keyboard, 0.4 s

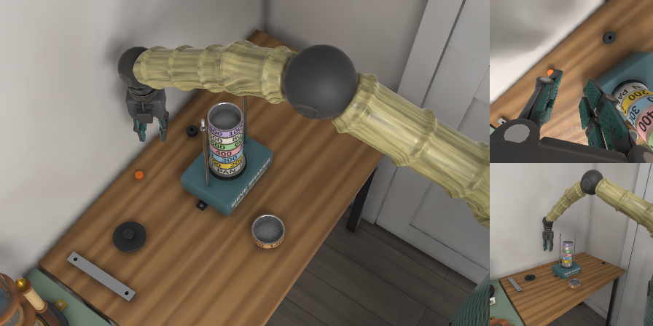R -216 1277 864, 1 100 1, 100 -1 -1, 38. Camera 1458, 0 86 52, 100 0 0

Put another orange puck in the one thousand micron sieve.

> a39 f76 s24 e26 x1
